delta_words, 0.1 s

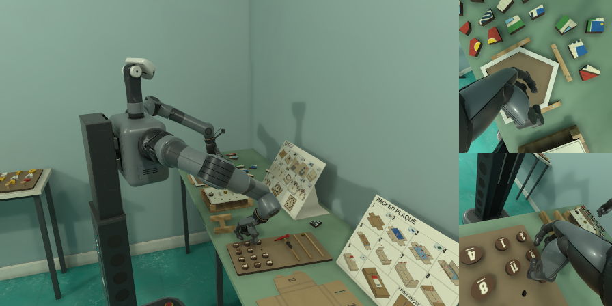R 58 805 1245, 1 100 0, -71 1 71, 15, tips 17 24 107, 26 68 109, 6 44 74, -13 40 66. L -73 722 1950, 41 71 -58, 27 -70 -66, 14, tips 17 -25 107, 26 -68 109, 6 -44 74, -13 -40 67. Base. Camera 830, -1 32 95, 100 2 0

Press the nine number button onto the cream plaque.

R right 1 down 6 open 1t500500500i500500500m500500500r500500500 L right 0 close 1t500500500i500501500m500500500r500500500 B500500500
